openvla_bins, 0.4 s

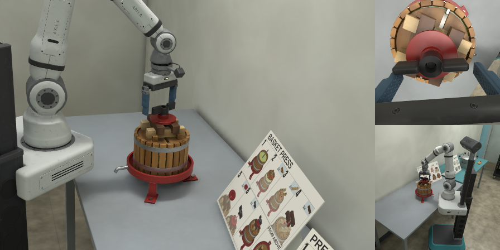R -95 -59 1629, -8 92 39, -67 24 -70, 110. Base. Camera 1629, 8 -92 -39

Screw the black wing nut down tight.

139 130 125 128 128 128 255 128 128 128
